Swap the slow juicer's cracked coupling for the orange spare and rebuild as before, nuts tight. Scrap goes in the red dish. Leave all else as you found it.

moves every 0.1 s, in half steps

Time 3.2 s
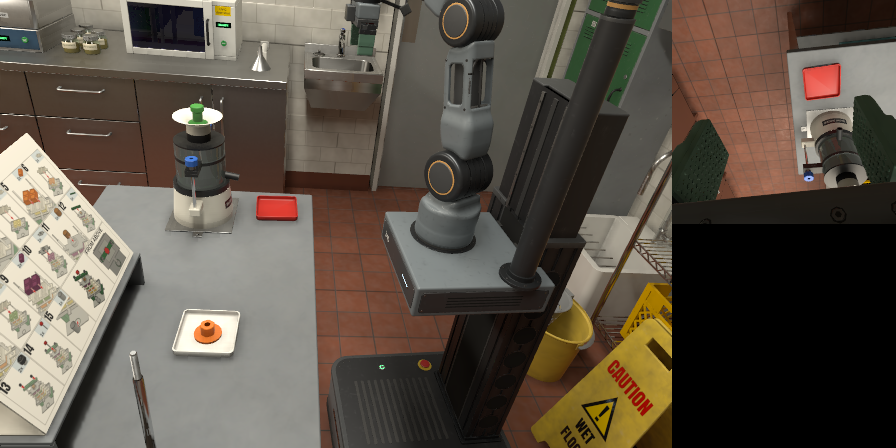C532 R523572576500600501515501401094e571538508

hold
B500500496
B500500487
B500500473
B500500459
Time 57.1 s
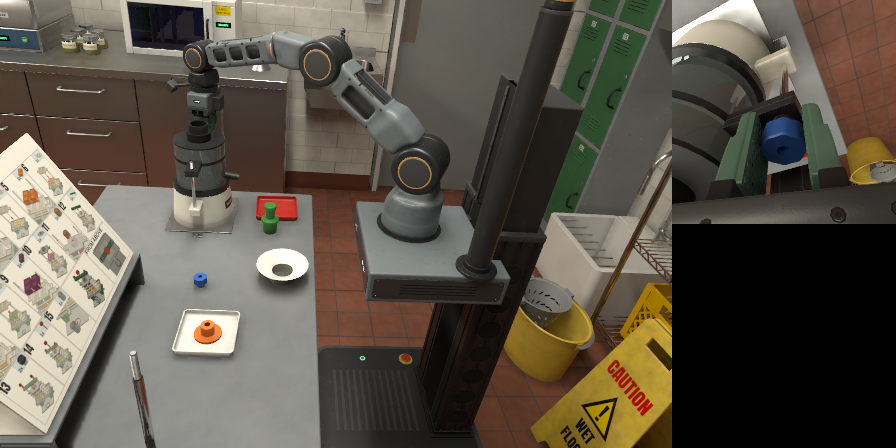C532 R424631562500600500517500599029e501569528

R501498501500450500500
R501498501500400500500
R501498501500380500500
R501498501499378501500
R501498501499376501500
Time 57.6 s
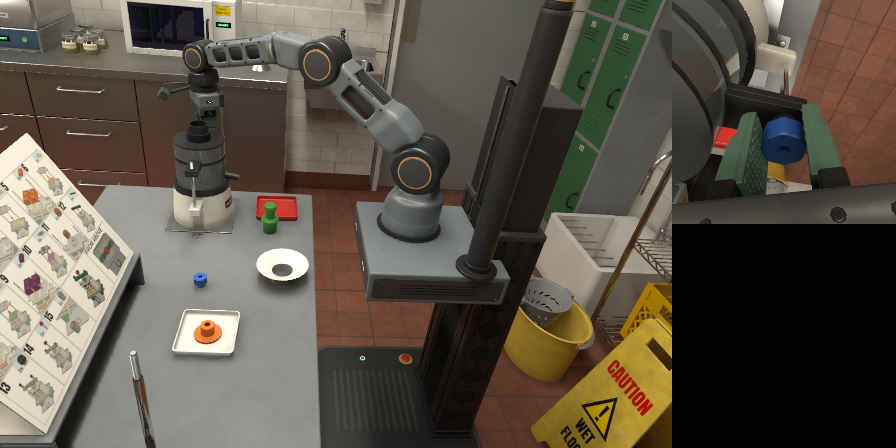C532 R424631562500600500452500587029e501569528

R501498501499374501500
R500498500499376501500
R500498500499376501500
R500498500499376501500
R500498503497376503500
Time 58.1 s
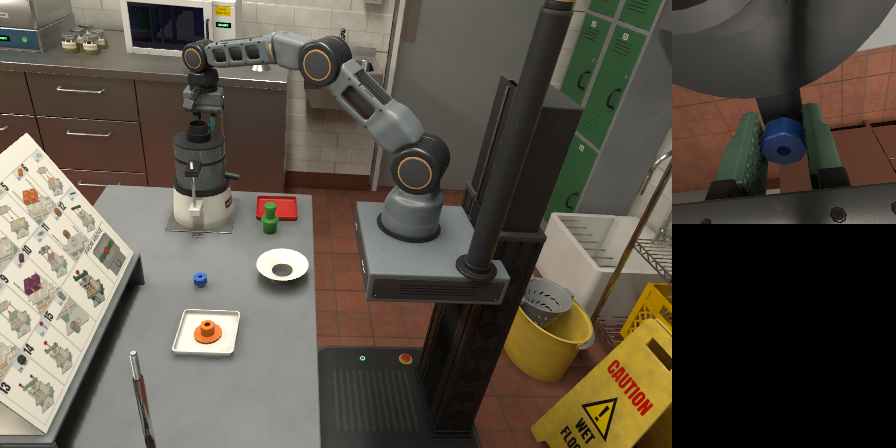C532 R424631562501600501402501482029e501569528

R500498503497378503500
R500498503497378503500
R499498501497376503500
R500498500497378503500
R500498500497376503500
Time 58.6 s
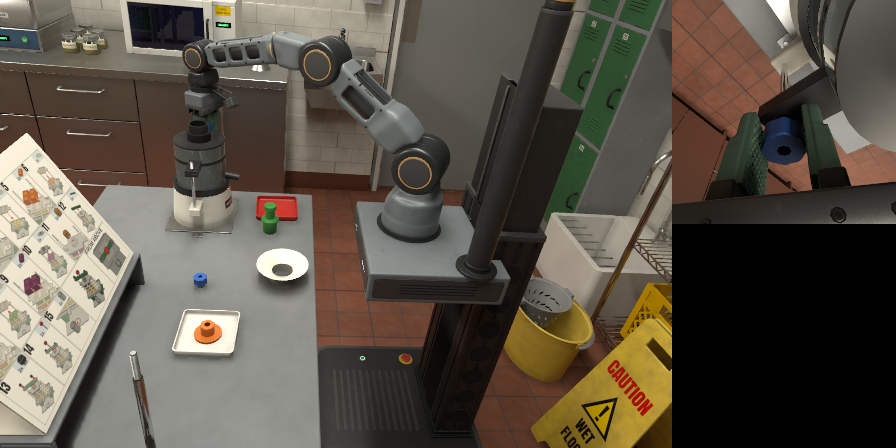C532 R424631562500600501473501404029e501569528

R500498500497376503500
R500498500497376500500
R500498500497378500500
R500498500497378500500
R501498501497378500500
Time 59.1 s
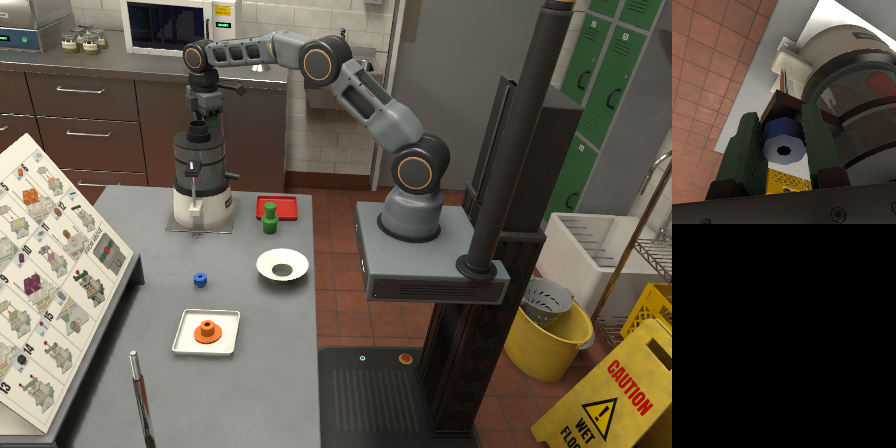C532 R424631562500600501575501434029e501569528

R501498501497376500500
R501498501497376500500
R500498500497376500500
R500498500499376501500
R500498500499376501500
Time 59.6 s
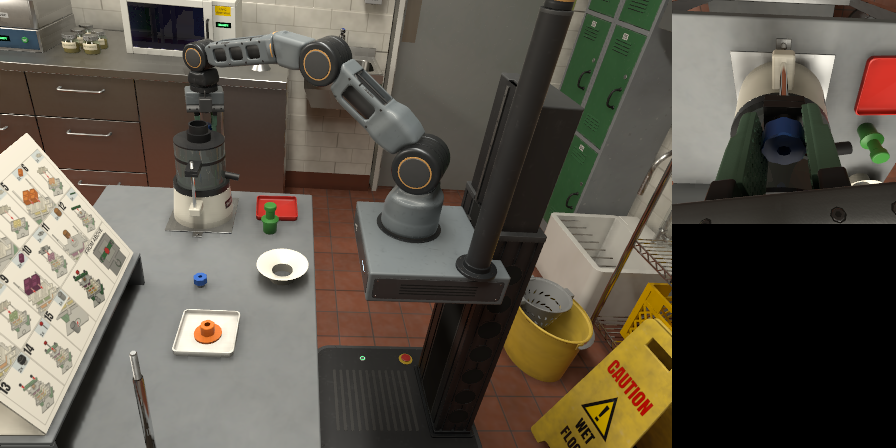C532 R424631562500600500592500540029e501569528

R500498500499386501510
R500498500499426501509
R501498501499472501500
hold
R500500500
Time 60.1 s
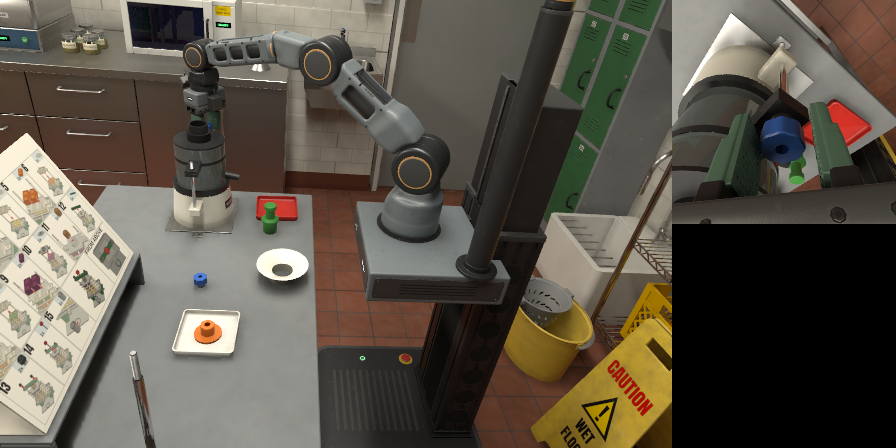C532 R424630562500600501558499582039e501569528

hold
R500502500500508500500
R500500500500546500500
R500500500499588499500
R500500500499608499500
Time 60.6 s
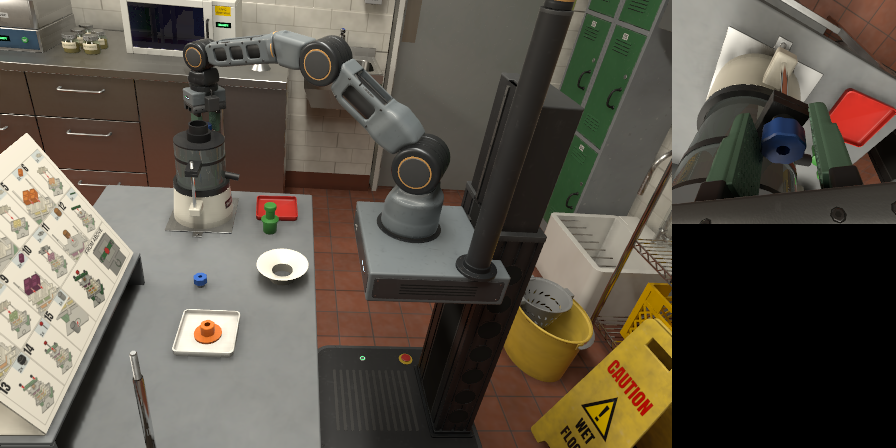C532 R424630562500600500581500559038e501569529

R500502500501614499500
R500500500501614499500
R500498500500614500500
R500500500499614499500
R500500500499614499500
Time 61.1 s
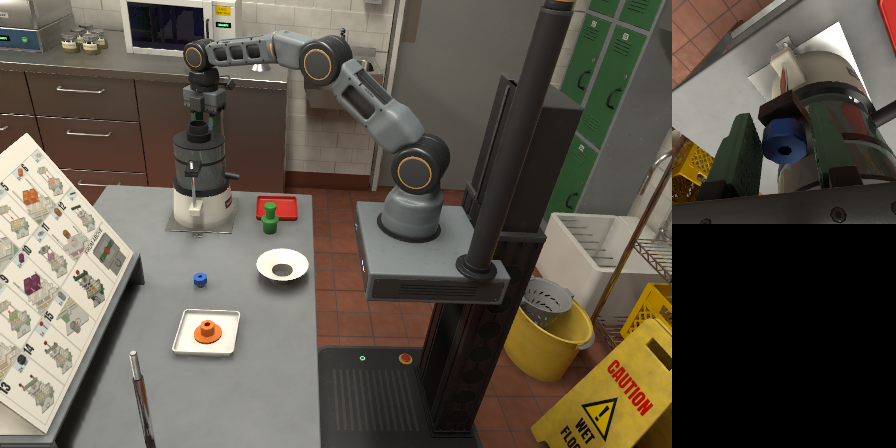C532 R424630562500600500592500460038e501569529

R500500500500614497500
R500500500501614499500
R500500500501614499500
R500500500500614500500
R500500500500614500500
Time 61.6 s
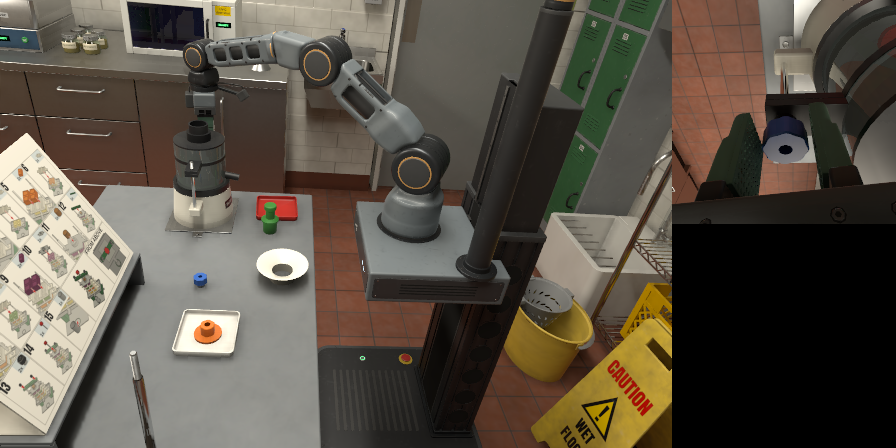C532 R424631562500600500512500401038e501569529

R500500500499614499500
R500500500499612499500
R500500500500612500500
R500500500501614499500
R501498499500612497500
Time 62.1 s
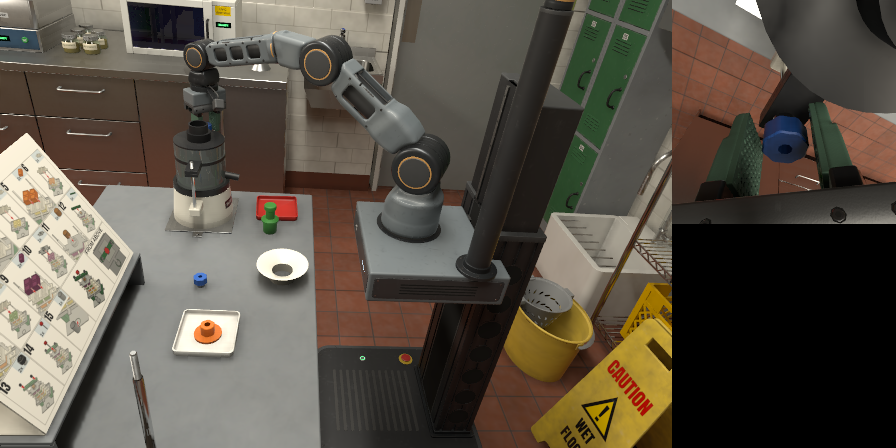C532 R424631562499600500427500431038e501569529

R500500500499612499500
R500500500500614500500
R500500500500616500500
R500500500501614499500
R500500500501614499500
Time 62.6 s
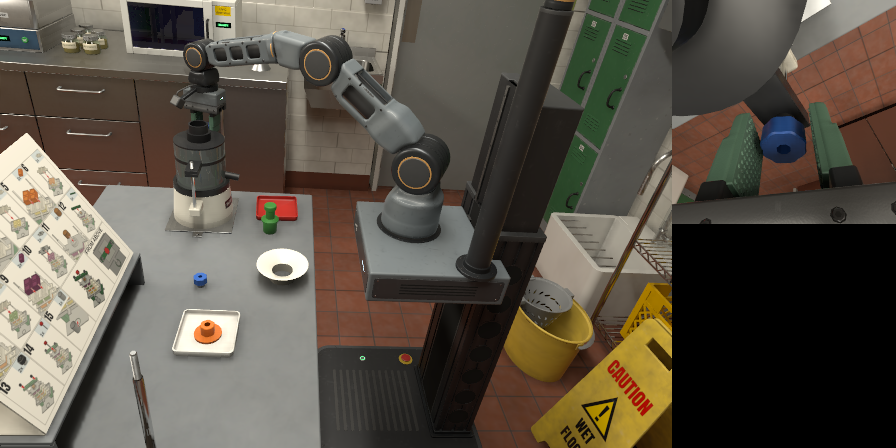C532 R424630562500600500407500537038e501569529

R500500500500614500500
R500500500500614500500
R500500500499606499463
R500500500500568500500
hold
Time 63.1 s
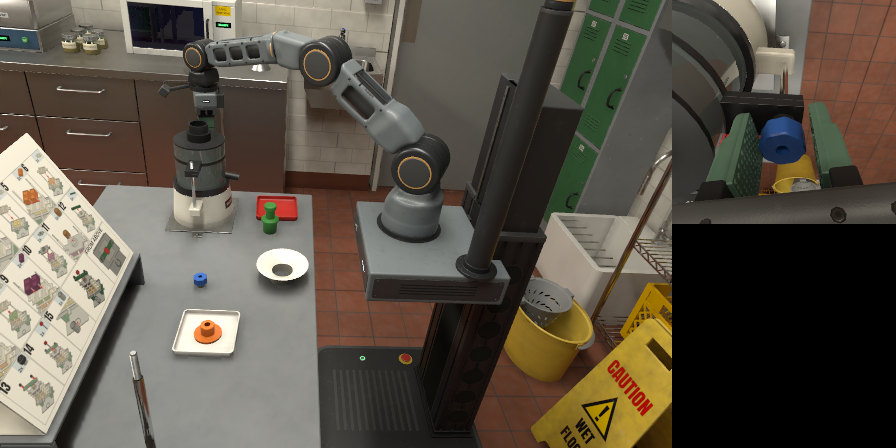C532 R424631562500600500472500596038e501569529

R500498500500504500500
hold
hold
hold
hold
R499498501500452500500
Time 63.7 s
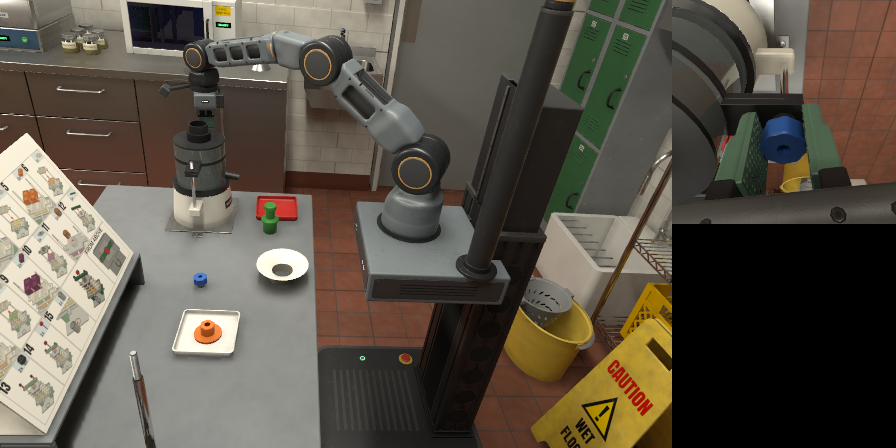C532 R424631562500600500474500597029e501569528

R499498501500406500500
R499498501500386500500
R499498501499386501500
R500498500499384501500
R500498500499382501500
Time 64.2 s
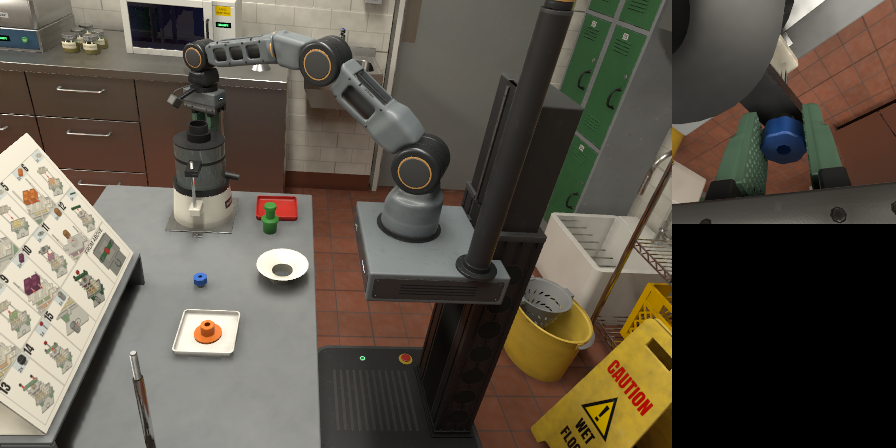C532 R424631562500600500403500525029e501569528

R500498500500384503500
R500498500500388503500
R500498500499386501500
R500498500499386501500
R500498500500386503500
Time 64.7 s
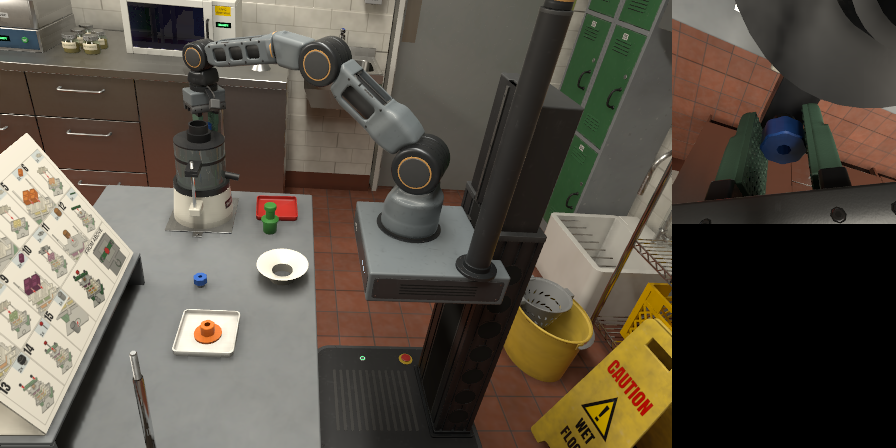C532 R424630562500600500429500430029e501570529

R500498500500386503500
R501498501499386501500
R501498501499388501500
R501498501499388501500
R501498501497386503500
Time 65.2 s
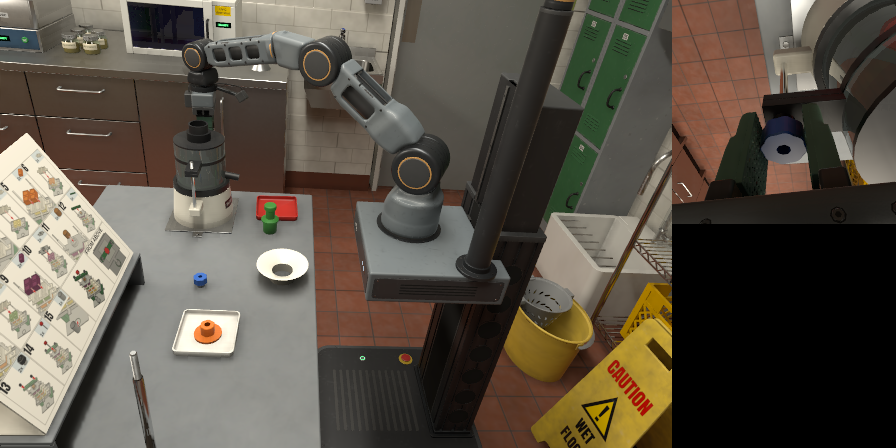C532 R424630562501600501515501401029e501569528

R501498501497386503500
R501498501499388501500
R501498501497388500500
R501498501499386501500
R501498501500386500500
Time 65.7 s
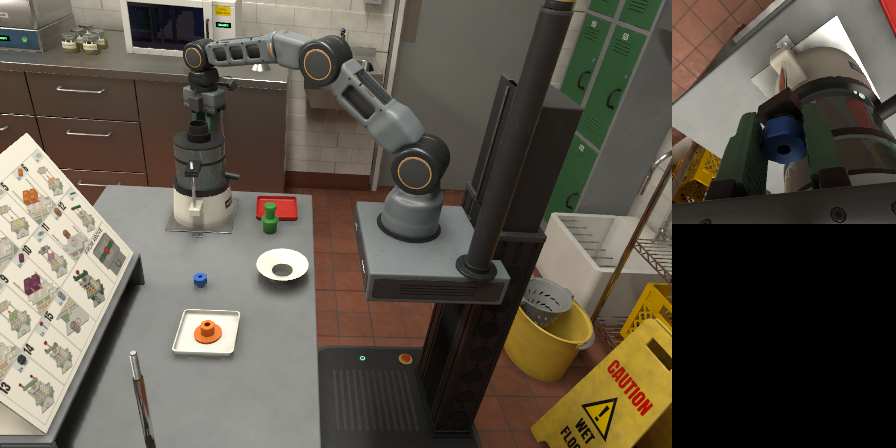C532 R424630562500600500596500472029e501569528

R501498501500386500500
R500498503500386500500
R500498503500386500500
R500498503499386501500
R500498503499392501510
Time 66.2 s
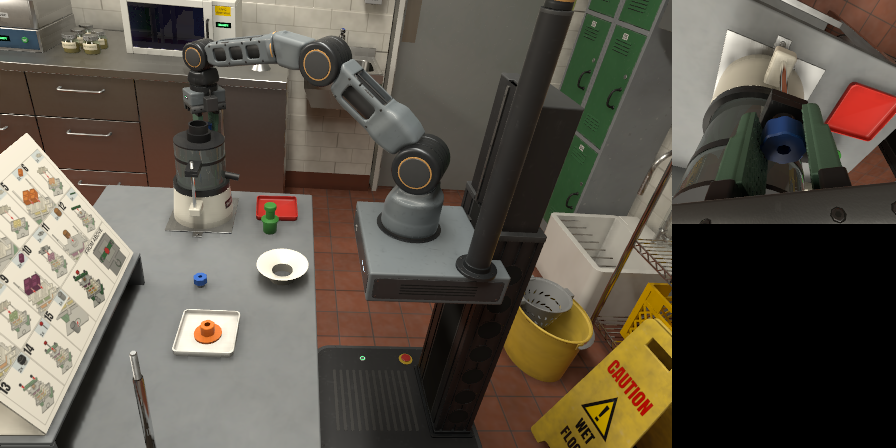C532 R424630562501600500579499561029e501569528

R500498503499432501508
hold
hold
hold
R500500500500500500500
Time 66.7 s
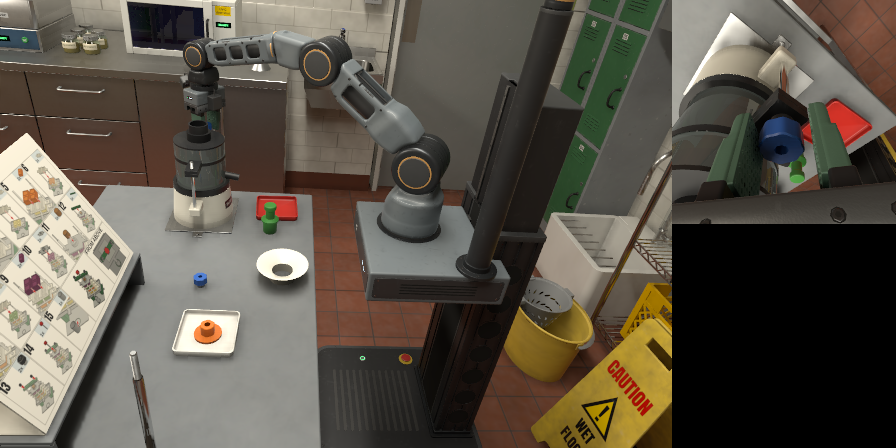C532 R424630562500600500558500582037e501569529

R499502499500508500500
R499502499500550500500
R500500500500596500500
R501498499500618500500
R500500500501622499500
